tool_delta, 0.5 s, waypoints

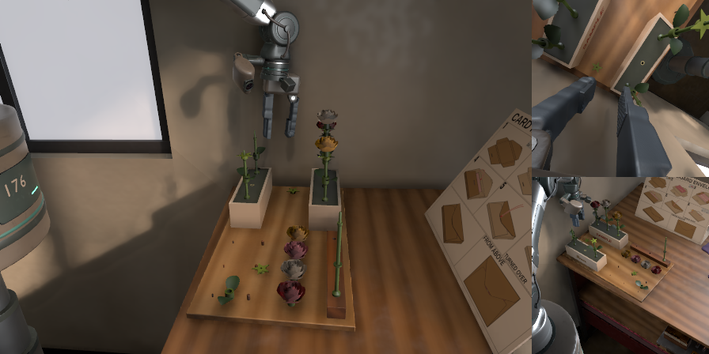R 0 298 922, -11 99 -6, -98 -12 -14, 39. Base. Camera 1302, -2 41 91, 100 4 0

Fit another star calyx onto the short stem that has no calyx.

R505449624500503484500 B500500500
